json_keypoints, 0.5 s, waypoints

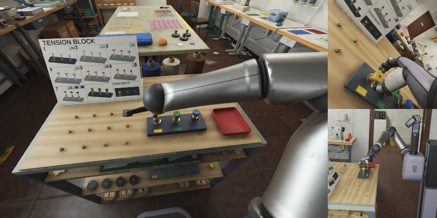R 453 -19 90, 0 0 -100, 99 -10 0, 38, tips 13 14 105, 20 65 105, 5 64 105, -8 34 56. Base. Head -7 47. Camera 130 -10 471, 68 -8 -73, -12 -99 0
{"arm": {"points": [452.8, -19.2, 210.1, 424.0, -16.2, 90.1, 481.4, -22.2, 90.0], "thumb": [12.8, 14.2, 104.5], "index": [19.6, 64.7, 105.1], "middle": [5.1, 64.2, 105.3], "ring": [-8.3, 33.7, 56.0]}, "base": [0.0, 0.0, 0.000], "head": [-0.119, 0.819]}

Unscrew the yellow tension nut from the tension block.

{"arm": {"points": [453.3, -19.4, 209.2, 430.8, -16.8, 89.3, 475.3, -21.5, 89.2], "thumb": [12.8, 19.2, 104.5], "index": [19.6, 54.7, 105.1], "middle": [5.2, 59.2, 105.4], "ring": [-8.7, 34.4, 55.8]}, "base": [-0.1, -0.1, 0.000]}
